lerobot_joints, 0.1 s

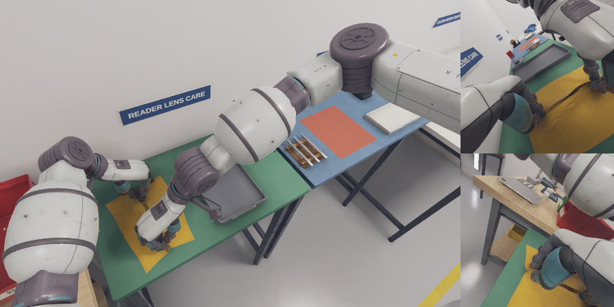R joints 91 5 -116 93 -105 28 -172, 491 291 882, 1 0 -100, 4 100 0, 0, tips 22 45 153, 34 64 154, 9 63 154. L joints 45 43 -36 80 88 -80 -72, 660 293 881, 0 -1 -100, -4 100 -1, 0, tips 21 -53 151, 35 -59 154, 8 -64 152. Torso joints 563. Base. Camera 190 332 1586, 51 -40 -76, -53 -84 8
{"right_j1.pos": 91.0, "right_j2.pos": 5.2, "right_j3.pos": -115.6, "right_j4.pos": 93.1, "right_j5.pos": -105.2, "right_j6.pos": 27.5, "right_j7.pos": -172.1, "right_grip.pos": 0, "right_thumb_x.pos": 21.6, "right_thumb_y.pos": 44.5, "right_thumb_z.pos": 152.8, "right_index_x.pos": 33.5, "right_index_y.pos": 64.3, "right_index_z.pos": 154.5, "right_middle_x.pos": 9.4, "right_middle_y.pos": 63.3, "right_middle_z.pos": 153.9, "left_j1.pos": 44.6, "left_j2.pos": 43.2, "left_j3.pos": -36.3, "left_j4.pos": 80.5, "left_j5.pos": 88.5, "left_j6.pos": -80.1, "left_j7.pos": -72.0, "left_grip.pos": 0, "left_thumb_x.pos": 20.7, "left_thumb_y.pos": -53.0, "left_thumb_z.pos": 150.6, "left_index_x.pos": 34.7, "left_index_y.pos": -59.4, "left_index_z.pos": 153.9, "left_middle_x.pos": 8.0, "left_middle_y.pos": -63.8, "left_middle_z.pos": 151.6, "t1.pos": 562.8, "forward.pos": 0.0, "left.pos": 0.0, "turn_left.pos": 0.0}

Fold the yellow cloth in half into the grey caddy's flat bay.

{"right_j1.pos": 91.0, "right_j2.pos": 5.2, "right_j3.pos": -115.6, "right_j4.pos": 93.1, "right_j5.pos": -105.2, "right_j6.pos": 27.5, "right_j7.pos": -172.1, "right_grip.pos": 0, "right_thumb_x.pos": 23.5, "right_thumb_y.pos": 67.4, "right_thumb_z.pos": 144.0, "right_index_x.pos": 30.6, "right_index_y.pos": 52.6, "right_index_z.pos": 149.5, "right_middle_x.pos": 7.9, "right_middle_y.pos": 54.3, "right_middle_z.pos": 149.0, "left_j1.pos": 44.7, "left_j2.pos": 43.2, "left_j3.pos": -36.3, "left_j4.pos": 80.5, "left_j5.pos": 88.5, "left_j6.pos": -80.1, "left_j7.pos": -72.0, "left_grip.pos": 0, "left_thumb_x.pos": 23.7, "left_thumb_y.pos": -68.0, "left_thumb_z.pos": 144.5, "left_index_x.pos": 30.2, "left_index_y.pos": -49.2, "left_index_z.pos": 149.5, "left_middle_x.pos": 8.0, "left_middle_y.pos": -58.8, "left_middle_z.pos": 149.6, "t1.pos": 562.8, "forward.pos": 0.0, "left.pos": 0.0, "turn_left.pos": 0.0}
